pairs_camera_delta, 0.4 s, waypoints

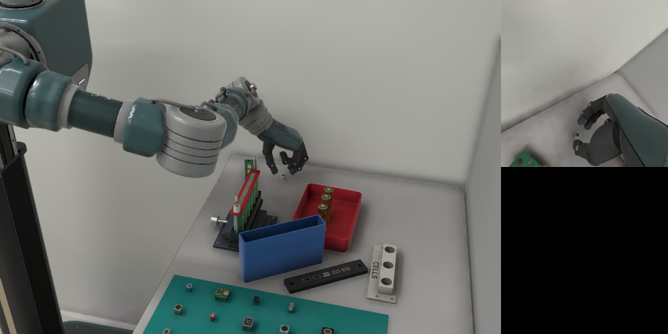R 75 2 1372, 1 84 55, 98 -11 15, 24, tips 15 27 124, 24 67 125, 6 66 125, -10 40 66, -21 39 59. Base. Camera 1568, 0 -84 -54

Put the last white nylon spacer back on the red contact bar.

position x=+0 y=+13 z=+8 grip=-2 thumb thumb_x=+1 thumb_y=+0 thumb_z=+1 index index_x=+0 index_y=-1 index_z=+1 middle middle_x=+0 middle_y=-1 middle_z=+1 ring ring_x=+0 ring_y=+0 ring_z=+0 little little_x=+0 little_y=+0 little_z=+1 | base forward=+0 left=+0 turn_left=+0.0
